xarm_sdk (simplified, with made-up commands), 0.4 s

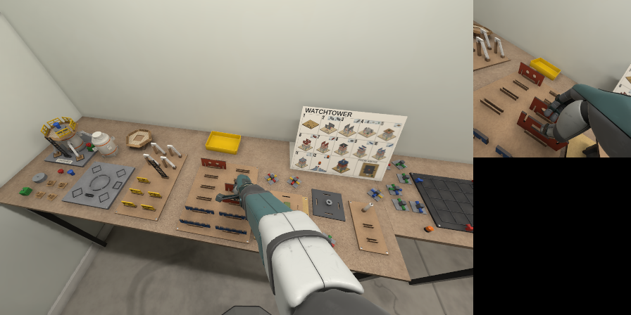R -66 601 93, -25 4 -97, 16 99 0, 14, tips 15 32 125, 24 62 125, 7 62 125. Base. Head 91 50. Camera -61 250 732, -1 64 -77, 100 1 0
arm.set_servo_cartesian([-65.7, 601.3, 92.7, 179.9, -14.6, 170.8])
arm.set_gripper_position(128)
arm.move_thumb(14.9, 32.3, 124.6)
arm.move_index(24.0, 61.8, 125.1)
arm.move_middle(6.5, 61.8, 125.1)
base.move(0.0, 0.0, 0.0)
head.move(90.6, 50.1)

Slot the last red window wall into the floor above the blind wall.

arm.set_servo_cartesian([-65.8, 601.9, 76.0, 179.9, -14.6, 170.8])
arm.set_gripper_position(130)
arm.move_index(24.1, 62.4, 125.3)
arm.move_middle(6.5, 62.2, 125.1)
base.move(-0.2, 0.0, 0.0)
head.move(90.5, 50.1)
